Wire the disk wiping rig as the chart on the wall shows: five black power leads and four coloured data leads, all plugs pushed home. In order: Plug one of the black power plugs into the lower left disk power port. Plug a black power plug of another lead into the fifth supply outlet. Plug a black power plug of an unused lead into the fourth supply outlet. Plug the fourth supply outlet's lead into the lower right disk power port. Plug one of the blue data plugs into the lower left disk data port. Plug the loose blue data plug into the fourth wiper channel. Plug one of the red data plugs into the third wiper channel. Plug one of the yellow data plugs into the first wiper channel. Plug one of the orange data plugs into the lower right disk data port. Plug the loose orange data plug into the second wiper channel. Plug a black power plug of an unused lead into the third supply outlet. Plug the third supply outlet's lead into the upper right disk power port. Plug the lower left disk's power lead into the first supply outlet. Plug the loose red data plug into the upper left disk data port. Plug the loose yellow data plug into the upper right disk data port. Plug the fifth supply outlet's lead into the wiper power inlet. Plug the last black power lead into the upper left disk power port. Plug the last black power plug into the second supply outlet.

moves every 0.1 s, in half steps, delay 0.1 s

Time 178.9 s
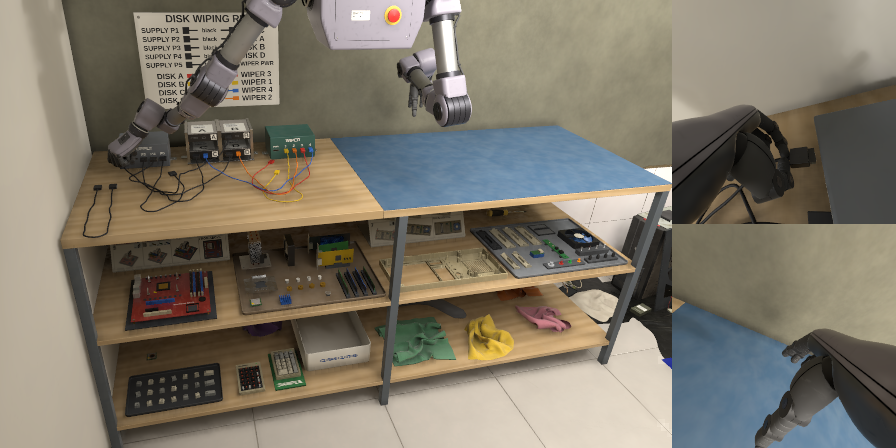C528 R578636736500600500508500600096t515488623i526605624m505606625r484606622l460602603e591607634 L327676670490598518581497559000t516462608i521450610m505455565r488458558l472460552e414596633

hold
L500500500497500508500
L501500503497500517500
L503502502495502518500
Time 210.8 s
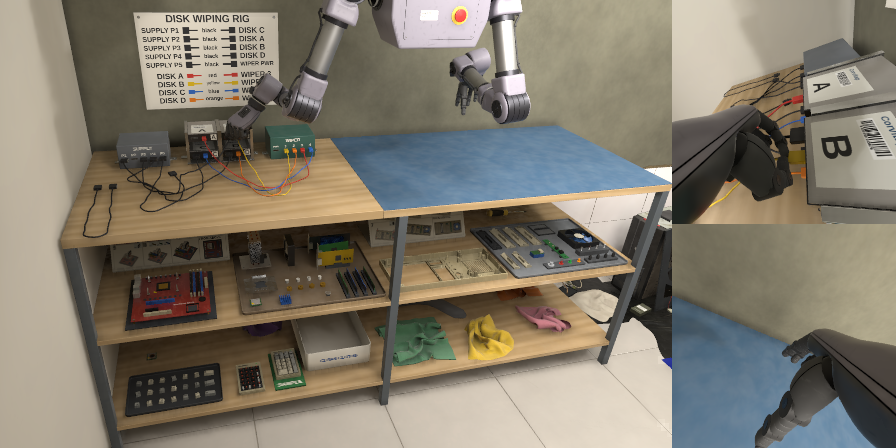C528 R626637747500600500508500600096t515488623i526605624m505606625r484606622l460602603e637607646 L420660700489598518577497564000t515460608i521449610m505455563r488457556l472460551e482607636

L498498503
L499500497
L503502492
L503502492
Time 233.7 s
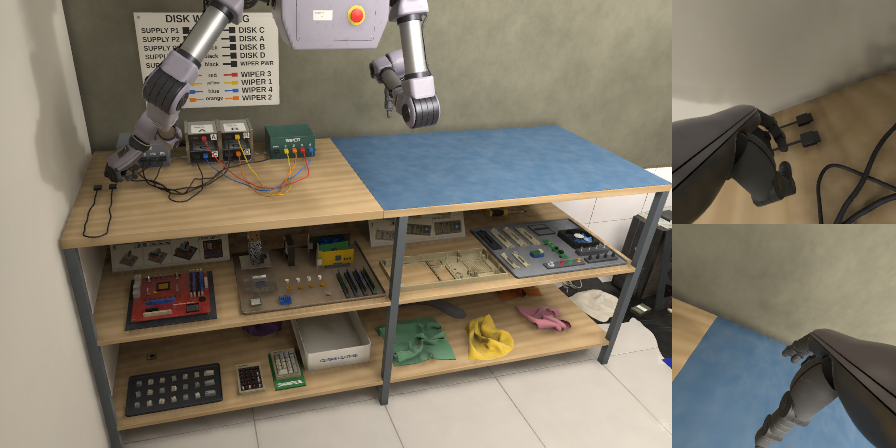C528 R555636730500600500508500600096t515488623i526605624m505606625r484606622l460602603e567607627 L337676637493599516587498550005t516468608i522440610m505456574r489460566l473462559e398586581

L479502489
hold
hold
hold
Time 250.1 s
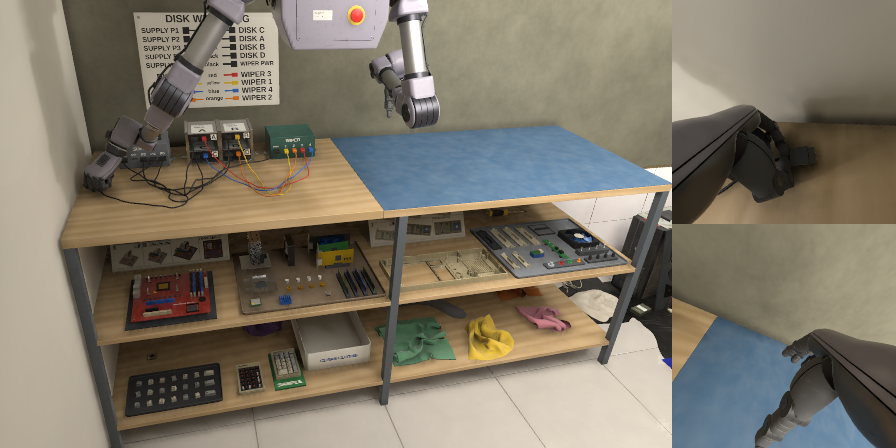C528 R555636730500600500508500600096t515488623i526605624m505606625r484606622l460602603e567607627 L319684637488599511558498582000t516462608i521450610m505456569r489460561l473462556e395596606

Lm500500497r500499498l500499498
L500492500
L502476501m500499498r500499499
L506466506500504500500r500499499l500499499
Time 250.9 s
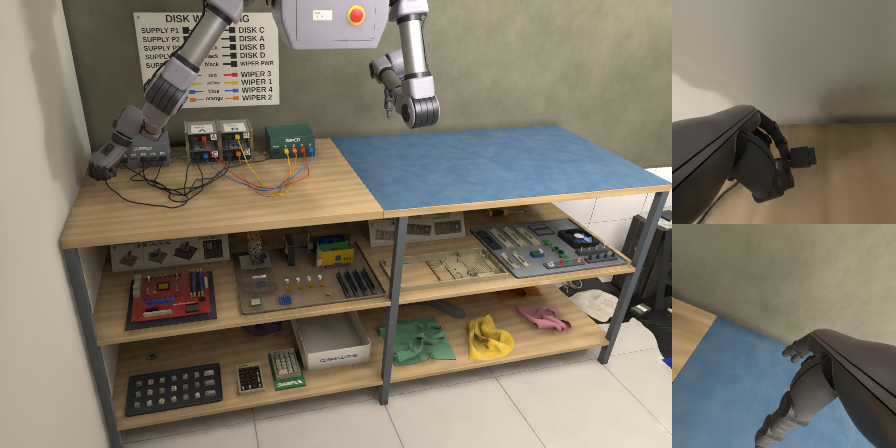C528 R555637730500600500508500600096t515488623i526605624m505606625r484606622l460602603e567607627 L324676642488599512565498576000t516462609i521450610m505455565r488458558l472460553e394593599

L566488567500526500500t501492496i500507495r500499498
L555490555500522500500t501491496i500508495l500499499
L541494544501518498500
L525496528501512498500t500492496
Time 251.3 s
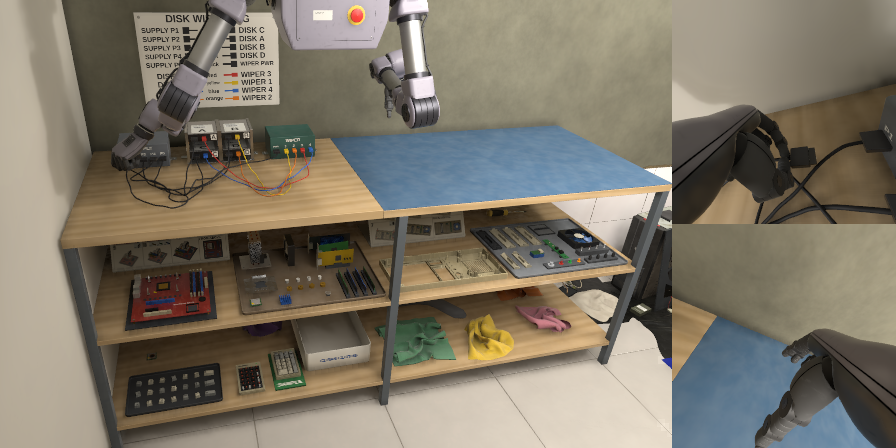C528 R555636730500600500508500600096t515488623i526605624m505606625r484606622l460602603e567607627 L336673655490599514577499564000t516462608i521450610m505455563r488457556l472460552e402598599

L511498512t500495498i500505497
Lt500496498i500504498r500500501
Lm500500501l500501501
Lr500501501
Lm500500502r500501501
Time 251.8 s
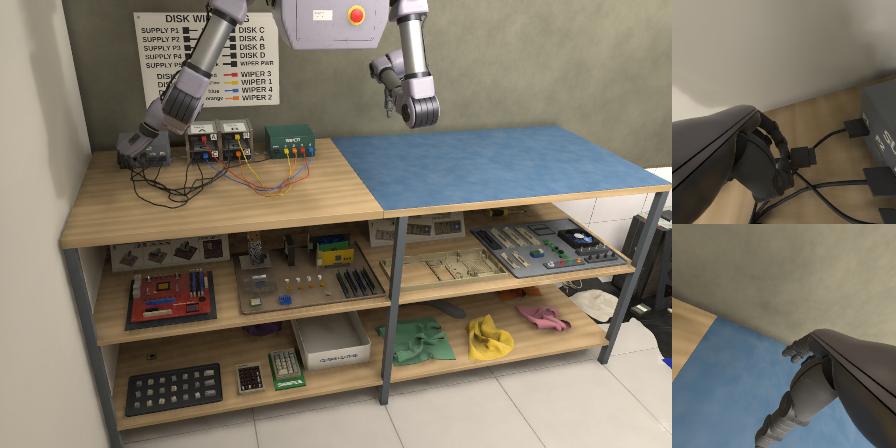C528 R555636730500600500508500600096t515488623i526605624m505606625r484606622l460602603e567607627 L340673658492599515580498560000t516462609i521450610m505455564r488457557l472460551e404599599

hold
hold
L492506516502500501500l500500501
L486512534503502502500
L484516544505502503500
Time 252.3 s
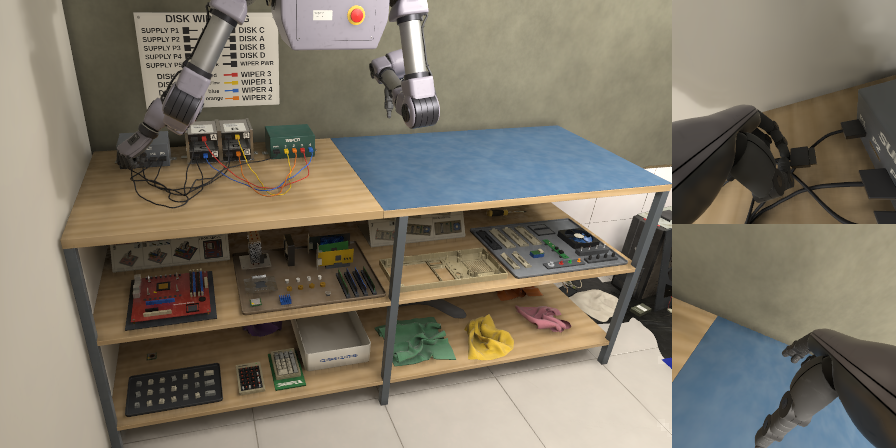C528 R555637730500600500508500600096t515488623i526605624m505606625r484606622l460602603e567607627 L338674661491598515580498560000t516462609i521450610m505455565r488458557l472460552e404600600

L484514544505500503500
L485510543
L488504538t500495498i499505497l500500499
L491500530i500504497
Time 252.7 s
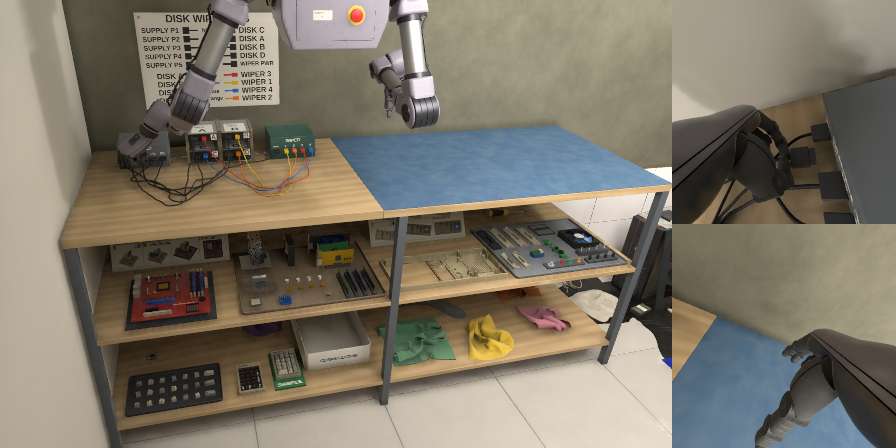C528 R555636730500600500508500600096t515488623i526605624m505606625r484606622l460602603e567607627 L336676669490598518580497560000t516462609i521450610m505455565r488458557l472460553e405603611

L496500521
L497500517
L496500514t500496498l500500501
L496498514
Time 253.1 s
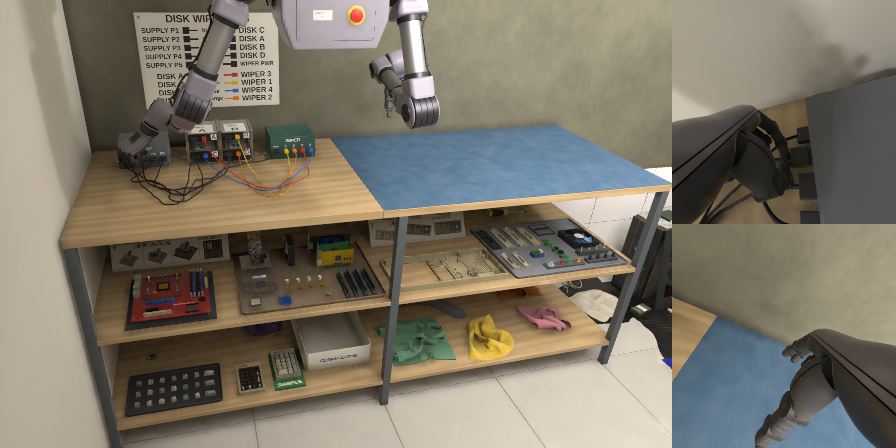C528 R555637730500600500508500600096t515488623i526605624m505606625r484606622l460602603e567607627 L334676675490598518580497560000t516462609i521449610m505455565r488458557l472460552e405604617

L498498515
L497496520t501495497i500505497
L495494523t501494497i499506497m500500499l500500499
Lm500500498r500499499
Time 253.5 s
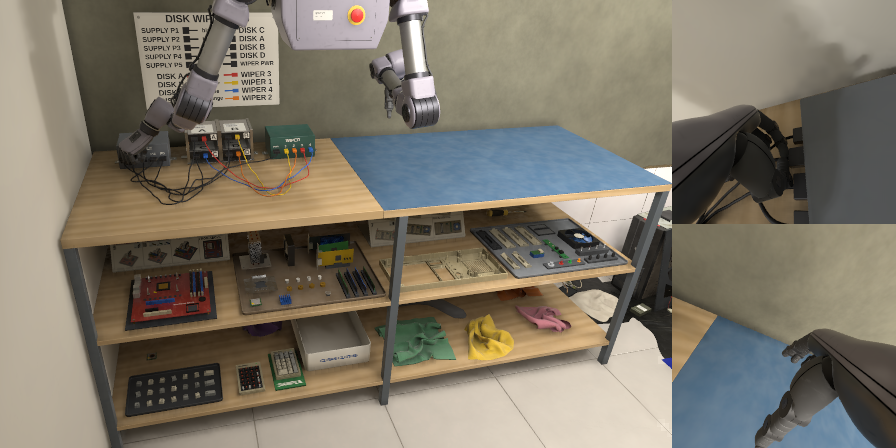C528 R555637729500600500508500600096t515488623i526605624m505606625r484606622l460602603e567607627 L334676676490598517580498560000t515461608i521449609m505455565r488458557l472460553e406605619

Lt502493497i500508496l500499498
Lt502492496i499509495
Lr500500499
L497494520
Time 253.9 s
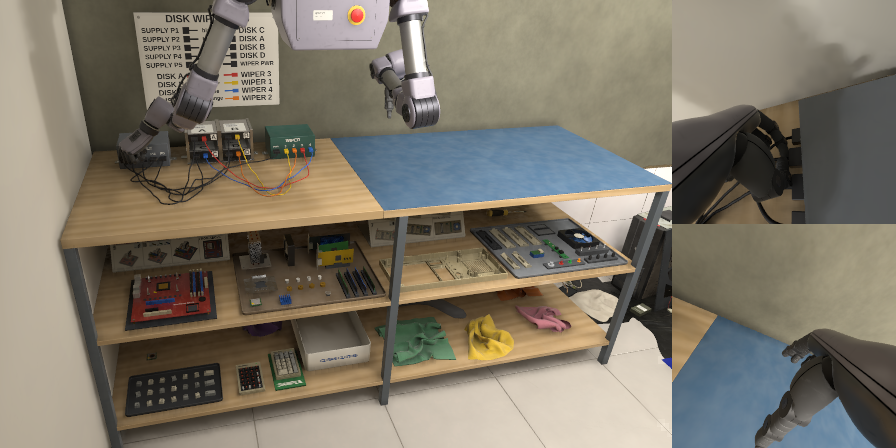C528 R555637729500600500508500600096t515488623i526605624m505606625r484606622l460602603e567607627 L334676676490598517580498560000t515460608i521449610m505455563r488457556l472459551e405605620

L496494526
L494494529
hold
hold
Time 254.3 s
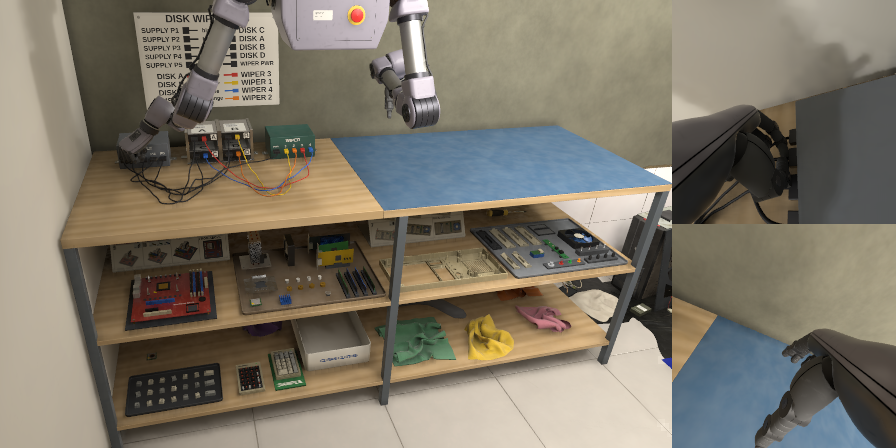C528 R555637729500600500508500600096t515488623i526605624m505606625r484606622l460602603e567607627 L334676677490598517580498560000t514460608i521449610m505455563r488457556l472459551e405605621

L497498512
L498500503
L500500496
L501502491t502492496
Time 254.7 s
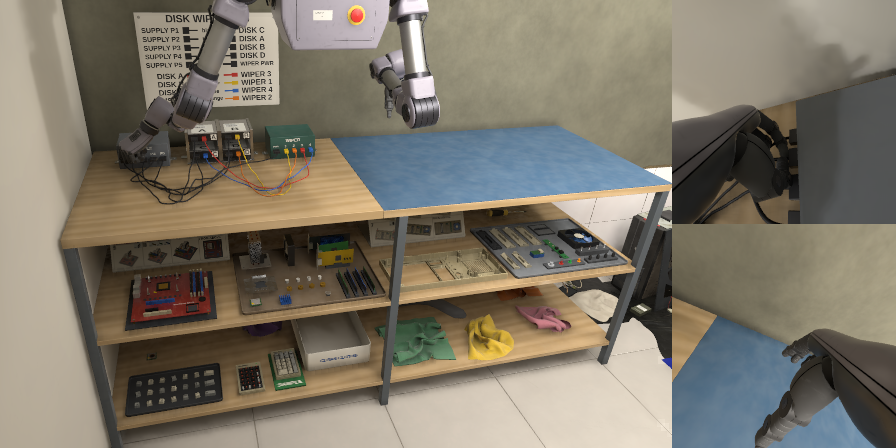C528 R555637730500600500508500600096t515488623i526605624m505606625r484606622l460602603e567607627 L334676677490598518580497559000t515460608i521450610m505455563r488457556l472459551e405605620

L501502491
Lt502494497i500506496m500499499
Li500507495
Lt502492496i499508495
hold
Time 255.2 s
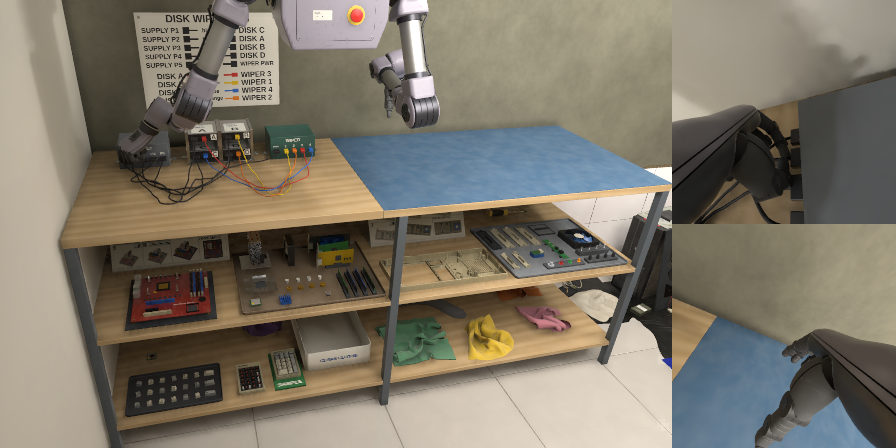C528 R555636730500600500508500600096t515488623i526605624m505606625r484606622l460602603e567607627 L334676677490598519580497560000t515461608i521450610m505455562r488457556l472459551e405605619

Lt502495497i500504496m500501503r500501502l500501502
Lt501502499i500495499m500501506r500501505l501503505
Lt501506500i501490500m500502508r500504507l500501506
Lt501507500i501489500m500500506r500502507l501502506
Lt500506500i501491501m500500506r500501506l500501504
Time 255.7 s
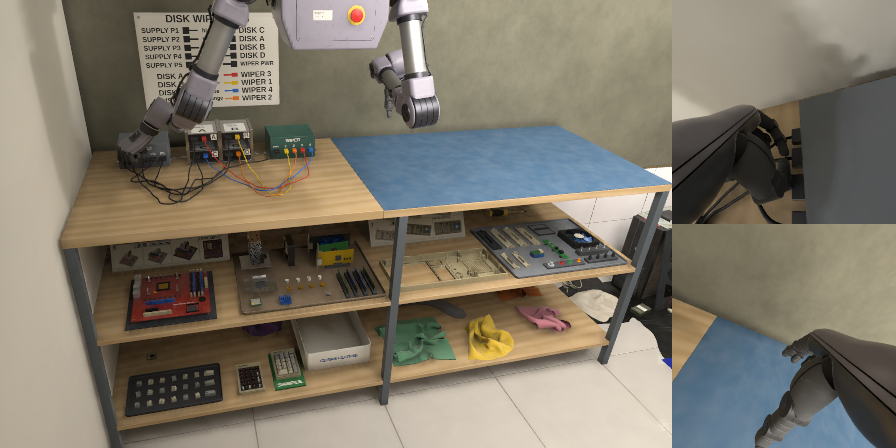C528 R555636730500600500508500600096t515488623i526605624m505606625r484606622l460602603e567607627 L334676676490598518580497560000t516465608i522444609m505456569r489460562l473461556e405605619

Lt500503500i501493501m500500504
Lt500501500l500500501
L500498500t500499500
L501484494
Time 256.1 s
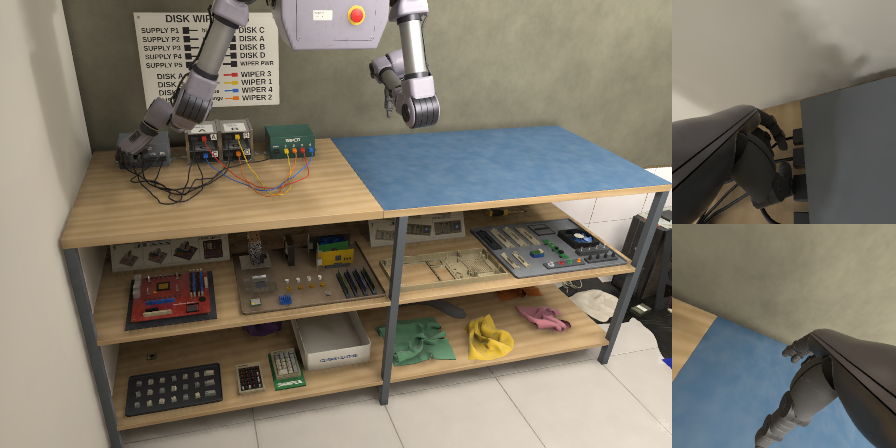C528 R555636730500600500508500600096t515488623i526605624m505606625r484606622l460602603e567607627 L334676676490598518580497560007t516469608i522437609m505456574r489460566l473463559e405605618

L506470487i500500501
L518470476498500499500i500502500
L533478466i500503500
L543486458497500498500
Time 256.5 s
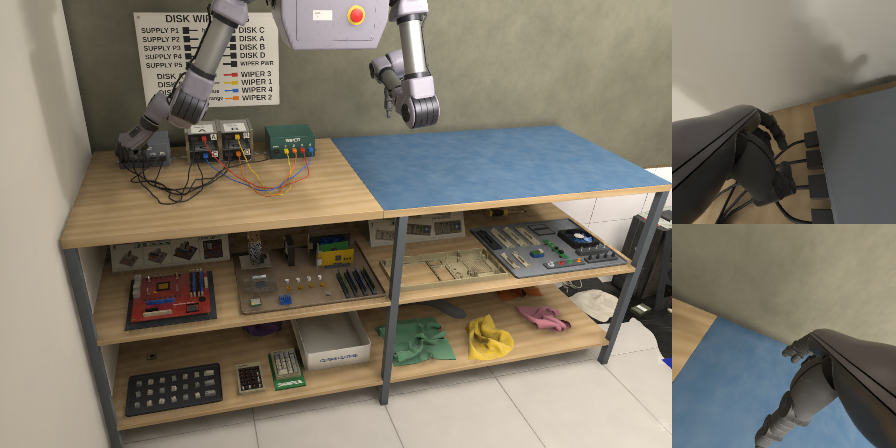C528 R555637730500600500508500600096t515488623i526605624m505606625r484606622l460602603e567607627 L336671672490598518580498560006t516468608i522437610m505456574r489460566l473463559e404603612

L547488454i500502500
L540492462497500498500
L530496471497498498500
L516498486
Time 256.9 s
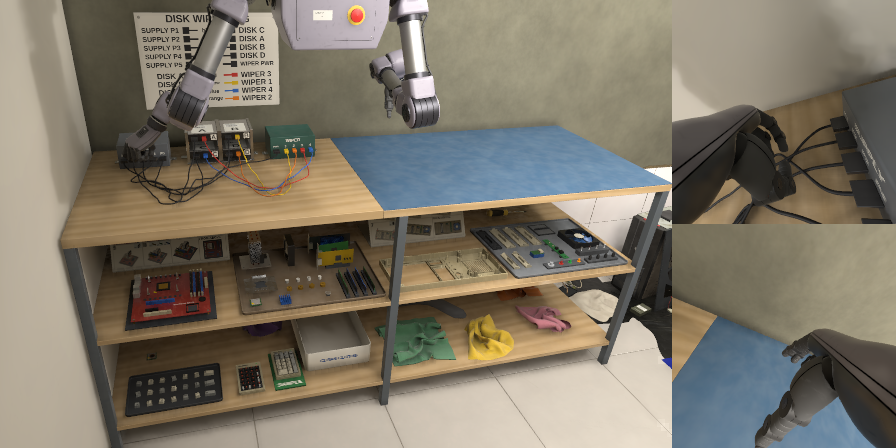C528 R555637730500600500508500600096t515488623i526605624m505606625r484606622l460602603e567607627 L345669664490598516580498560005t516467608i522439610m505456574r489460566l473463559e407601600

hold
hold
hold
hold
L518484502500508500500
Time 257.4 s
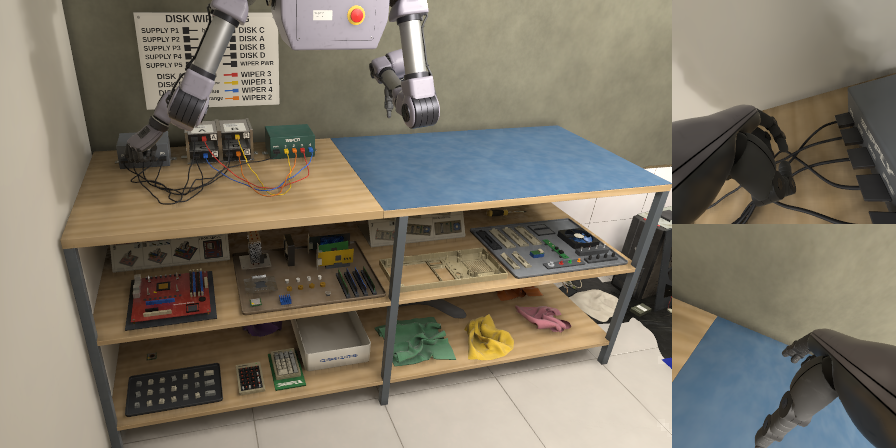C528 R555636730500600500508500600096t515488623i526605624m505606625r484606622l460602603e567607627 L347668662491598515580498560004t516467608i522440610m505456574r489460566l473463559e408601599

L538466503500514500500
L558452501500520500500
L569444503500524500500
L576446507500526500500
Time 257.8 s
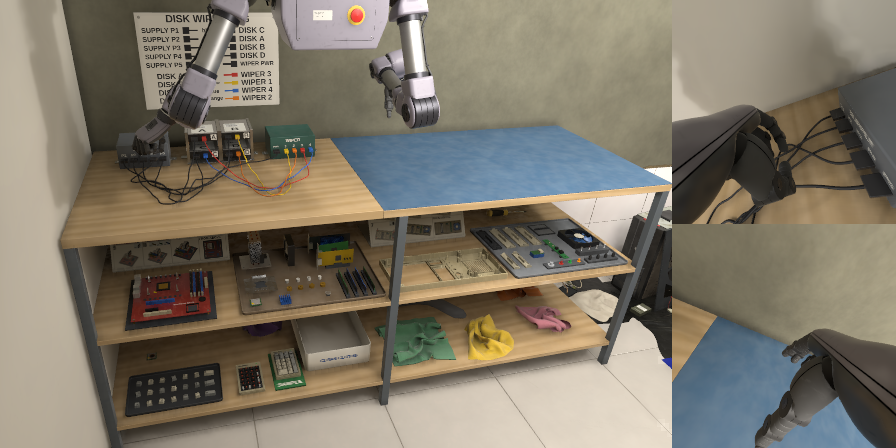C528 R555637730500600500508500600096t515488623i526605624m505606625r484606622l460602603e567607627 L356660662492598516586499551004t516467608i522440610m505456574r489460566l473463559e410600593

L582450511501526498500
L585460515499528497500
L588470517498528499500
L591478521500528500500
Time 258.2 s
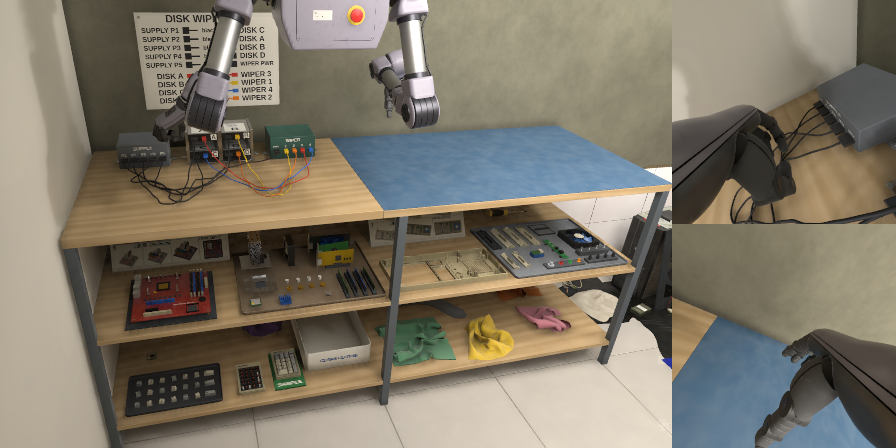C528 R555637730500600500508500600096t515488623i526605624m505606625r484606622l460602603e567607627 L374650665496599516595498532004t516467608i522440610m505456574r489460566l473463559e422601586

L588484522501526498500
L571488518501522498500
L550492515502516501500
L526496507502510501500
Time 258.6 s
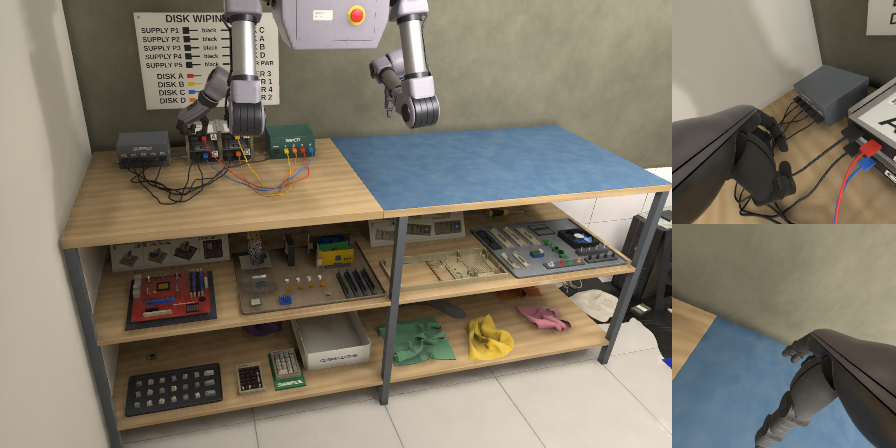C528 R555636730500600500508500600096t515488623i526605624m505606625r484606622l460602603e567607627 L391646669499599517599498515004t516467608i522440610m505456574r489460566l473463559e447604589

hold
hold
hold
hold
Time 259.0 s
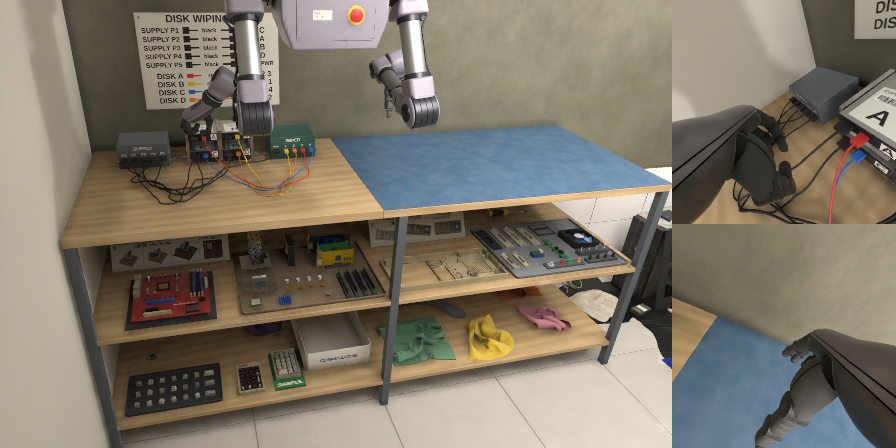C528 R555637730500600500508500600096t515488623i526605624m505606625r484606622l460602603e567607627 L393646669499598517599499512004t516467608i522440610m505456574r489460566l473463559e453604589

hold
hold
hold
hold
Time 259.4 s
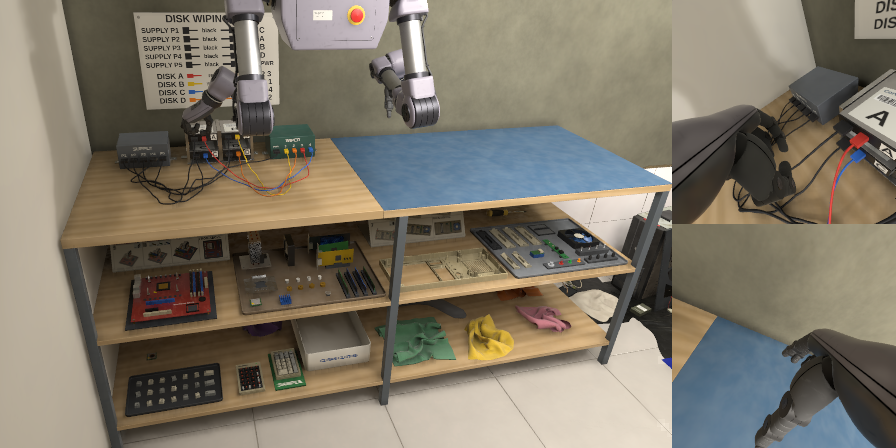C528 R555637730500600500508500600096t515488623i526605624m505606625r484606622l460602603e567607627 L393646669499598517599498512004t516467608i522440610m505456574r489460566l473463559e453604589

hold
hold
hold
hold
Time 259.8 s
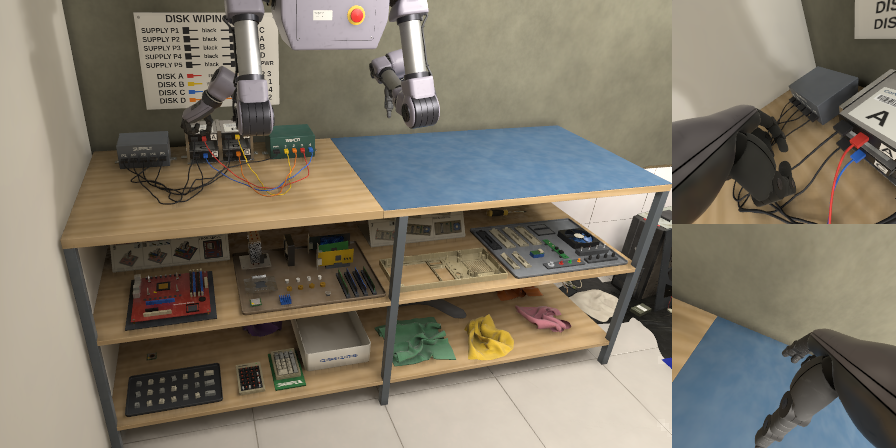C528 R555637730500600500508500600096t515488623i526605624m505606625r484606622l460602603e567607627 L393646669499598517599498512004t516467608i522440610m505456574r489460566l473463559e453604589

done
